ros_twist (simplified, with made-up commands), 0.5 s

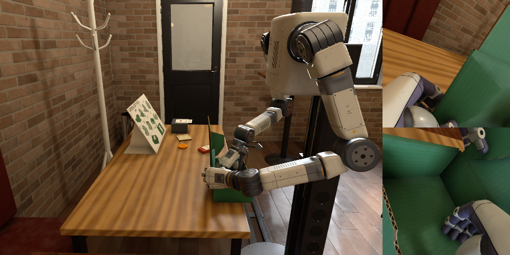R 271 -6 817, -1 0 -100, 79 61 -1, 41, tips 15 19 124, 21 75 124, 4 74 124, -13 77 122, -27 80 109. L 348 100 921, 0 -92 -39, -100 1 -1, 7, tips 15 -38 123, 20 -61 125, 3 -60 125, -13 -59 122, -27 -61 109. Base. Camera 418 993 1413, 2 -94 -33, -100 -2 0

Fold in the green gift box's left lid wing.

right_twist: {linear: {x: 0.000, y: 0.000, z: 0.000}, angular: {x: 0.00, y: 0.00, z: 0.00}}
right_gripper: {position: 0.044}
right_thumb: {thumb_x: 0.000, thumb_y: 0.000, thumb_z: 0.000}
right_index: {index_x: 0.000, index_y: 0.000, index_z: 0.000}
right_middle: {middle_x: 0.000, middle_y: 0.000, middle_z: 0.000}
right_ring: {ring_x: 0.000, ring_y: 0.000, ring_z: 0.000}
right_little: {little_x: 0.000, little_y: 0.000, little_z: 0.000}
left_twist: {linear: {x: -0.006, y: 0.066, z: 0.002}, angular: {x: 0.00, y: 0.00, z: 0.00}}
left_gripper: {position: 0.032}
left_thumb: {thumb_x: -0.002, thumb_y: 0.032, thumb_z: 0.002}
left_index: {index_x: -0.001, index_y: -0.018, index_z: 0.001}
left_middle: {middle_x: 0.000, middle_y: -0.016, middle_z: 0.001}
left_ring: {ring_x: 0.000, ring_y: -0.018, ring_z: -0.001}
left_little: {little_x: 0.000, little_y: -0.019, little_z: 0.000}
cmd_vel: {linear: {x: 0.000, y: 0.000}, angular: {z: 0.000}}
